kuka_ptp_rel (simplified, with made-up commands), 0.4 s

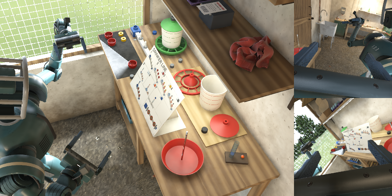R joints 44 32 27 139 -83 92 36, 335 -200 444, 57 82 -7, 73 -54 -42, 110. L joints 22 54 43 115 -37 91 -20, 275 308 447, 19 -98 -7, -98 -19 -1, 110. Torso joints 409. Base. Camera 393 -807 1346, 14 65 -75, 98 -19 2

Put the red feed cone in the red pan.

R: PTP_REL {A1 -0.03, A2 -0.03, A3 -0.05, A4 -0.05, A5 -0.06, A6 -0.01, A7 -0.06}
L: PTP_REL {A1 0.01, A2 0.01, A3 -0.09, A4 -0.04, A5 -0.03, A6 -0.01, A7 -0.05}
SET_base({forward 13.3, left 22.9, turn_left -1.39})
